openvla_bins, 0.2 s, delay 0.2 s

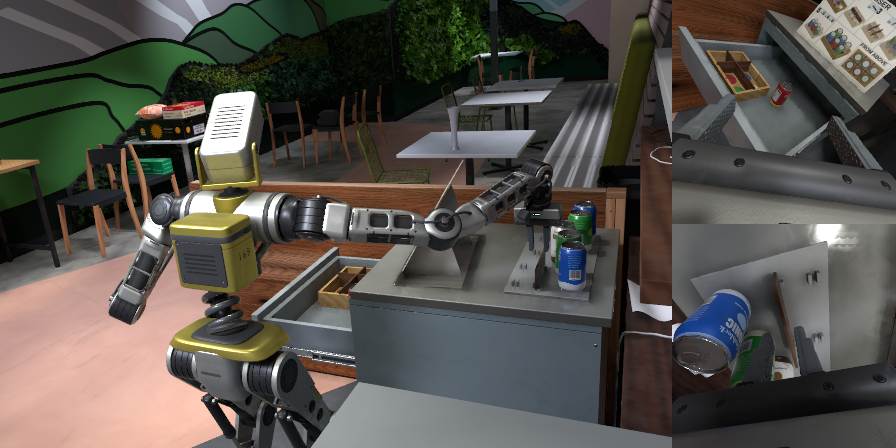R 533 58 1583, 18 88 44, -89 -5 45, 26. L -309 67 1940, 95 15 29, 29 2 -96, 110. Base. Camera 950, -10 -95 -31

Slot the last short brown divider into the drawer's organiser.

131 144 136 129 126 128 60 128 128 128 128 128 128 255 128 128 128
